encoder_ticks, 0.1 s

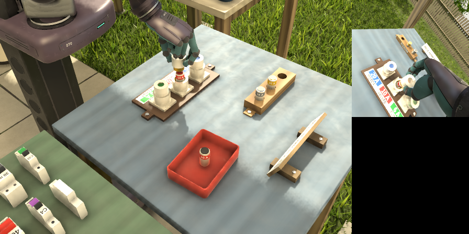R joints 52 21 61 128 127 -8 -149, 456 72 108, 0 0 -100, 93 38 0, 27, tips 14 26 124, 24 68 125, 6 67 125, -10 43 56, -22 41 51. Torso joints 683. Camera 937 -513 659, -46 54 -71, 79 62 -5
2637,2290,2747,3508,3489,1952,350,27,14,26,124,24,68,125,6,67,125,-10,43,56,-22,41,51,683

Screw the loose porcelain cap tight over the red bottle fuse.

2662,2322,2773,3503,3478,1946,317,12,17,42,120,22,57,123,6,61,123,-10,43,56,-21,41,52,683
